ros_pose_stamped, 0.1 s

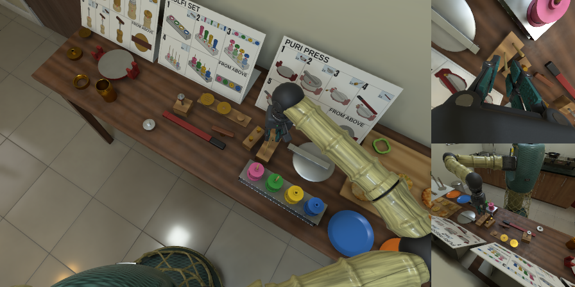R 612 -447 140, 0 0 -100, 11 99 0, 23. Base. Camera 207 -256 1043, 38 1 -93, -1 -100 -1
pose: {position: {x: 0.6122, y: -0.4469, z: 0.1400}, orientation: {x: 0.057, y: 0.998, z: 0.001, w: 0.001}}
gripper: {position: 0.0234}
base: {forward: 0.0000, left: 0.0000, turn_left: 0.000}

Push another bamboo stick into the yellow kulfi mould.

pose: {position: {x: 0.6124, y: -0.4466, z: 0.1404}, orientation: {x: 0.057, y: 0.998, z: 0.002, w: 0.002}}
gripper: {position: 0.0000}
